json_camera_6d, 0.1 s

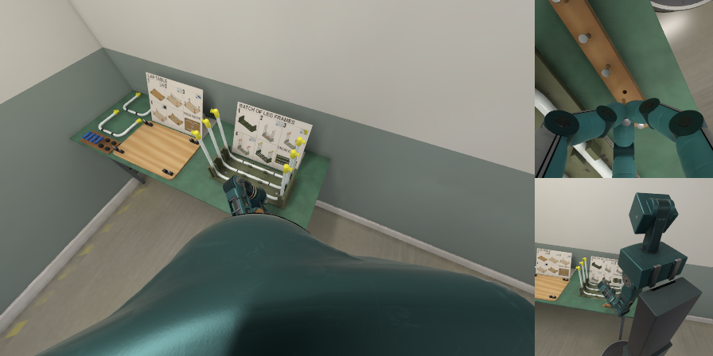R -52 138 865, 0 49 87, -100 8 -4, 0, tips 0 -6 151, 7 4 152, -7 4 152. Base. Camera 899, 0 -49 -87
{"arm": {"position": [-0.052, 0.138, 0.865], "rotation": [0.094, 0.867, -0.490, -0.996, 0.084, -0.043], "gripper": 0.000, "thumb": [0.000, -0.006, 0.151], "index": [0.007, 0.004, 0.152], "middle": [-0.007, 0.004, 0.152]}, "base": [0.000, 0.000, 0.000]}

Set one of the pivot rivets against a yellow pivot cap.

{"arm": {"position": [-0.056, 0.131, 0.848], "rotation": [0.014, 0.889, -0.458, -0.997, -0.021, -0.071], "gripper": 0.000, "thumb": [0.000, 0.004, 0.145], "index": [-0.008, -0.004, 0.142], "middle": [0.008, -0.004, 0.141]}, "base": [0.000, 0.000, 0.000]}
